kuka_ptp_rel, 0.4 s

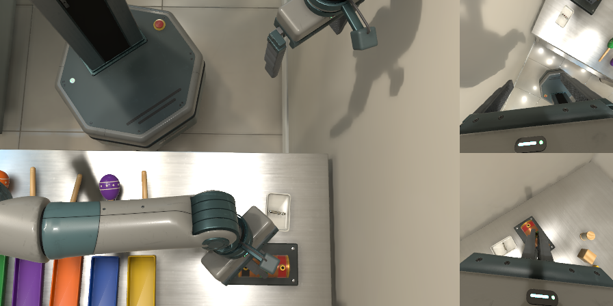R joints 83 13 -93 72 -120 65 55, 823 -10 118, 49 9 -87, 19 -98 0, 7. L joints -39 147 33 114 124 -57 49, 544 259 280, 0 0 -100, 0 -100 0, 128. Torso joints 785. Camera 717 -18 963, -14 10 -99, 57 82 0

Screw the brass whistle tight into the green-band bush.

R: PTP_REL {A1 0.73, A2 -4.87, A3 -1.07, A4 -4.39, A5 -1.90, A6 7.36, A7 16.31}
R: GRIP(0.0)
L: PTP_REL {A1 0.15, A2 -0.05, A3 0.06, A4 -0.05, A5 0.14, A6 -0.20, A7 -0.09}
SET_torso({t1 -1.6})
